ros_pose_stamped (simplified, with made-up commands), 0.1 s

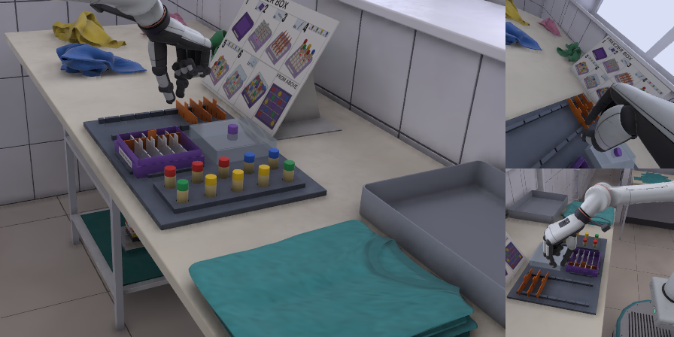R 660 199 967, 6 5 -100, 88 48 8, 2, tips 21 49 177, 22 83 178, 9 62 105, -14 57 94, -30 55 84. Base. Camera 138 -1096 1460, 44 79 -43, 88 -47 5
pose: {position: {x: 0.6602, y: 0.1989, z: 0.9666}, orientation: {x: 0.510, y: 0.859, z: 0.036, w: 0.014}}
gripper: {position: 0.0017}
thumb: {thumb_x: 0.0209, thumb_y: 0.0495, thumb_z: 0.1765}
index: {index_x: 0.0223, index_y: 0.0833, index_z: 0.1785}
middle: {middle_x: 0.0092, middle_y: 0.0616, middle_z: 0.1055}
ring: {ring_x: -0.0141, ring_y: 0.0571, ring_z: 0.0936}
little: {little_x: -0.0302, little_y: 0.0552, little_z: 0.0844}
base: {forward: 0.0000, left: 0.0000, turn_left: 0.000}

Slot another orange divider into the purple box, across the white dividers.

pose: {position: {x: 0.6754, y: 0.2152, z: 0.9660}, orientation: {x: 0.579, y: 0.814, z: 0.036, w: 0.022}}
gripper: {position: 0.0014}
thumb: {thumb_x: 0.0209, thumb_y: 0.0496, thumb_z: 0.1765}
index: {index_x: 0.0221, index_y: 0.0833, index_z: 0.1784}
middle: {middle_x: 0.0092, middle_y: 0.0616, middle_z: 0.1056}
ring: {ring_x: -0.0141, ring_y: 0.0572, ring_z: 0.0933}
little: {little_x: -0.0298, little_y: 0.0551, little_z: 0.0843}
base: {forward: 0.0001, left: 0.0002, turn_left: 0.000}
